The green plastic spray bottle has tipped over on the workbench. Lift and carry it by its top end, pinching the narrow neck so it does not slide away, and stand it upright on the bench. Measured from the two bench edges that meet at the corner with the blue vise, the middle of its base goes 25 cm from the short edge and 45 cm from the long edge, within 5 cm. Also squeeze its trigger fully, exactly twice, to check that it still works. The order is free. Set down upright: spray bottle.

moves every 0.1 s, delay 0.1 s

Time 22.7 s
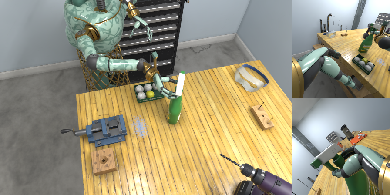C555 R535680388598507479479500402043t511512605i518568606m503566605e442679425 L493691478483561423401489513080t513510603i518411604m503411605e507648559

R500500504t500502500i500503500m500503500
R500500503t500498500i500505500m500506500
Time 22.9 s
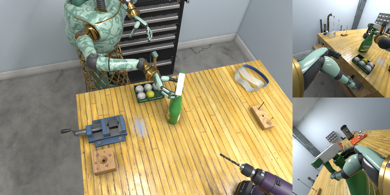C555 R535680389598507479479500402054t511504605i517572605m503570605e442679425 L493691479483561423401489513080t513510603i518411604m503411605e507648559

R499500502t501491499i500514499m500515499
R498500502t501487499i500517498m501519499
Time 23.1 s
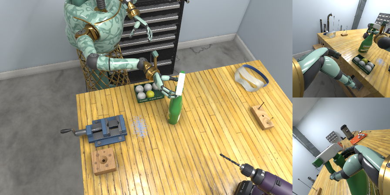C555 R535680390598507479479500402059t511503605i518575605m503573606e443679425 L493691478483561423401489513080t513510603i518411604m503411605e507648559

R491500503t502488499i500510499m500510500
R484499505t501497500i500499500m500501500
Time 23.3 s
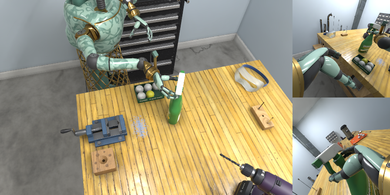C555 R535680390598507479479501402076t512496604i518586605m503584605e443679425 L493691478483561423401489513080t513510603i518411604m503411605e507648559

R479499506
R477498507t500504501i500496501e482502494
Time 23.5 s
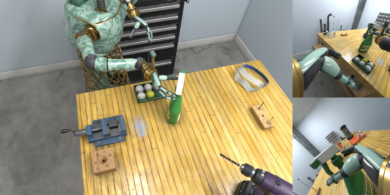C555 R531680390598507479479501402081t513490603i518588604m503587605e439679424 L493691478483561423401489513080t513510603i518411604m503411605e507648559

R475494507501500503500e482500495
R474490507501500507500e478497496
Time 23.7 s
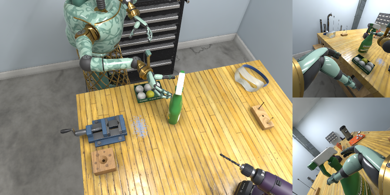C555 R526680392598507479479500402080t513492604i518585605m503585605e434679422 L493691478483561423401489513080t513510603i518411604m503411605e507648559

R473487507502500510500e480491499
R474484507502500511500
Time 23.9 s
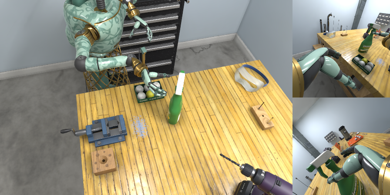C555 R521678393597512479479501402078t513494604i518585605m503585605e429678421 L493691478483561423401489513080t513510603i518411604m503411605e507648559

R478486507502500510500
R484490505501500507500
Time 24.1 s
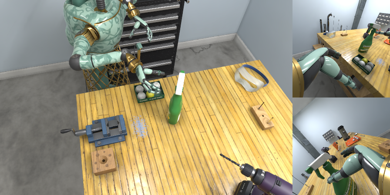C555 R515675394596520479479501402078t513494604i518584605m503585605e424676422 L493691478483561423401489513080t513510603i518411604m503411605e507648559

R491494503500500504500
R497498502
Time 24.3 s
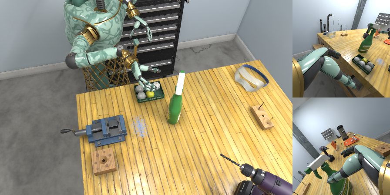C555 R511673395594526480479500402078t513494604i518584605m503585605e422675422 L493691478483561423401489513080t513510603i518411604m503411605e507648559

hold
hold
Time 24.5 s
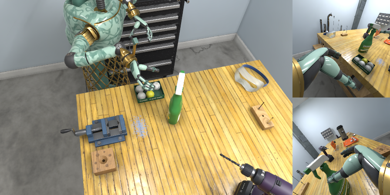C555 R510673395594527480479500402078t513494604i518584605m503585605e421674422 L493691478483561423401489513080t513510603i518411604m503411605e507648559

hold
hold
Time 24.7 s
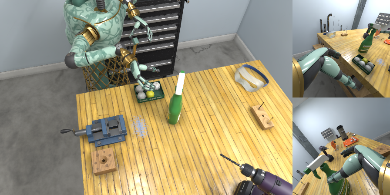C555 R510673395594528480479500402078t513494604i518584605m503585605e421674422 L493691478483561423401489513080t513510603i518411604m503411605e507648559

hold
hold
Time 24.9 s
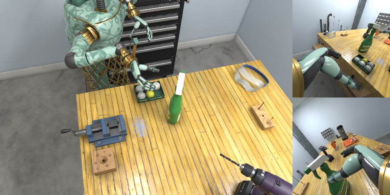C555 R510673395594527480479500402078t513494604i518584605m503585605e421674422 L493691478483561423401489513080t513510603i518411604m503411605e507648559

hold
hold
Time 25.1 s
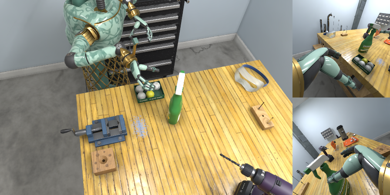C555 R510673395594527480479500402078t513494604i518584605m503585605e421674422 L493691478483561423401489513080t513510603i518411604m503411605e507648559

hold
hold
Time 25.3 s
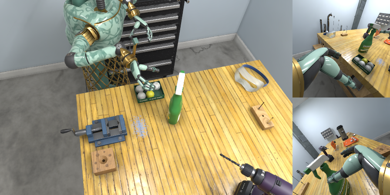C555 R510673395594527480479500402078t513494604i518584605m503585605e421674422 L493691478483561423401489513080t513510603i518411604m503411605e507648559

done
